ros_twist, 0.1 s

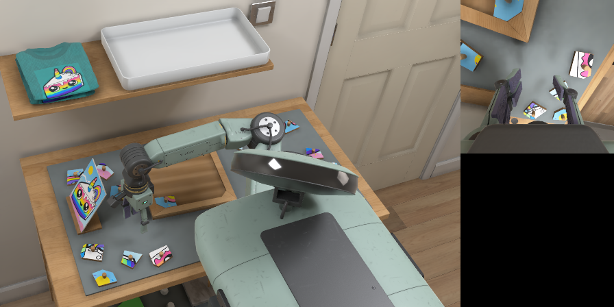R 546 202 76, 1 0 -100, -97 -23 -1, 60. Base. Camera -504 512 1463, 62 -34 -71, -40 -91 9

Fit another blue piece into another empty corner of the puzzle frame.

twist: {linear: {x: -0.182, y: 0.207, z: 0.004}, angular: {x: 0.01, y: 0.09, z: 0.08}}
gripper: {position: 0.060}
cmd_vel: {linear: {x: 0.000, y: 0.000}, angular: {z: 0.00}}
